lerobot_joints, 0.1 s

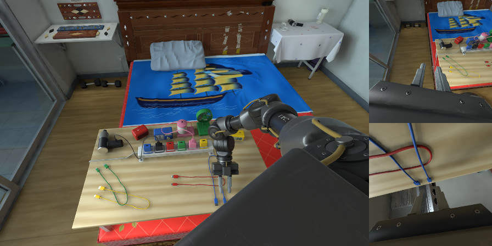R joints 50 44 -104 64 -71 29 -43, 265 -372 812, -62 40 -67, -54 -84 0, 25. L joints 97 70 -116 117 -20 -13 78, 573 327 1147, 65 -44 -62, -66 -72 -19, 25. Torso joints 906. Base. Head -35 48. Camera 115 -45 1601, 55 -38 -74, -57 -82 0
{"right_j1.pos": 50.2, "right_j2.pos": 43.6, "right_j3.pos": -103.7, "right_j4.pos": 64.0, "right_j5.pos": -70.9, "right_j6.pos": 29.2, "right_j7.pos": -42.8, "right_grip.pos": 23, "left_j1.pos": 97.5, "left_j2.pos": 69.9, "left_j3.pos": -115.8, "left_j4.pos": 116.9, "left_j5.pos": -19.9, "left_j6.pos": -12.9, "left_j7.pos": 78.5, "left_grip.pos": 23, "t1.pos": 906.4, "forward.pos": 0.0, "left.pos": 0.0, "turn_left.pos": 0.0, "pan.pos": -35.0, "tilt.pos": 47.9}

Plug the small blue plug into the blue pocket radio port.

{"right_j1.pos": 48.8, "right_j2.pos": 41.9, "right_j3.pos": -104.4, "right_j4.pos": 62.1, "right_j5.pos": -70.0, "right_j6.pos": 29.3, "right_j7.pos": -43.6, "right_grip.pos": 23, "left_j1.pos": 97.5, "left_j2.pos": 69.9, "left_j3.pos": -115.8, "left_j4.pos": 116.8, "left_j5.pos": -19.9, "left_j6.pos": -12.8, "left_j7.pos": 78.5, "left_grip.pos": 23, "t1.pos": 906.4, "forward.pos": 0.0, "left.pos": 0.0, "turn_left.pos": 0.0, "pan.pos": -35.0, "tilt.pos": 47.9}
